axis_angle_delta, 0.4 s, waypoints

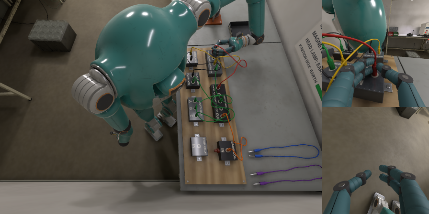R -129 -315 360, -67 8 -74, -38 82 43, 17, tips 0 -18 145, 12 16 146, -12 16 146. L 108 410 855, -57 -81 -13, -81 58 -4, 4, tips 0 10 145, 12 -9 147, -12 -12 147. Base. Camera 357 -235 1580, -29 23 -93, 71 70 -5

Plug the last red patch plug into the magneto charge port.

right position: 0.1 0.1 0.0; rotation: -0.86 -0.51 -0.01 0.1; gripper: 1.7; thumb: 0.0 0.0 0.0; index: 0.0 0.0 0.1; middle: 0.0 0.0 0.1
left position: 0.7 0.9 0.5; rotation: 0.85 -0.52 0.11 0.7; gripper: 1.6; thumb: 0.0 0.8 0.1; index: 0.0 -0.7 0.0; middle: 0.0 -0.5 0.0
base: 0.1 0.0 0.0
